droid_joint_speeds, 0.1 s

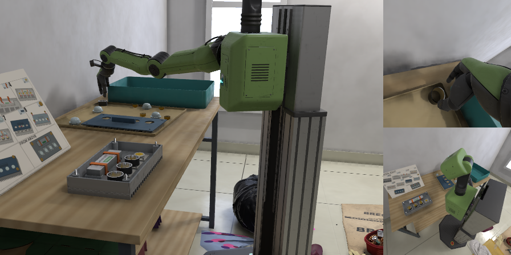R joints 62 49 30 -69 36, 525 -722 64, 0 0 -100, 24 -97 0, 32, tips 15 14 125, 15 79 125, 7 43 74, -10 40 66. Torso joints 571. Base. Camera 486 1227 461, -19 -94 -28, -98 20 2

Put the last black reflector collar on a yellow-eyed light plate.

[0.01, 0.00, 0.00, 0.00, -0.01, 0.67, 0.000, 0.000, 0.000, 0.000, 0.000, 0.000, 0.000, 0.000, 0.000, 0.000, 0.000, 0.000, -0.014, 0.000, 0.000, 0.00]
